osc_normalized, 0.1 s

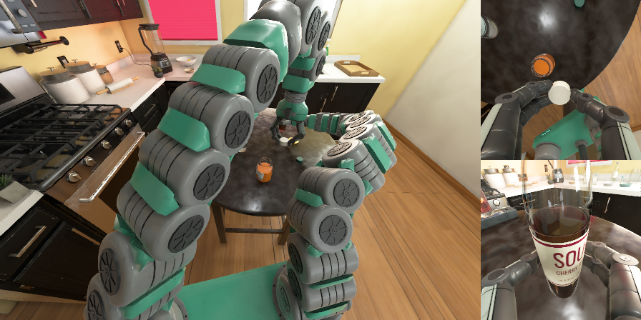R 813 -431 100, 81 48 -33, 51 -86 0, 45, tips 0 -31 144, 12 31 146, -12 33 146. L 444 -261 246, 0 0 -100, -71 -71 0, 21, tips 0 19 144, 12 -19 146, -12 -19 146. Camera 30 -17 590, 70 -14 -70, -20 -98 0

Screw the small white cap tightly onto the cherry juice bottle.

[-0.130, 0.023, -0.004, -0.003, 0.001, 0.048, 0.52, 0.000, 0.000, 0.000, 0.000, 0.000, 0.000, 0.000, 0.000, 0.000, -0.140, -0.019, -0.005, -0.007, -0.001, 0.254, 0.90, 0.000, 0.005, 0.011, 0.000, 0.000, 0.000, 0.000, 0.000, 0.000]
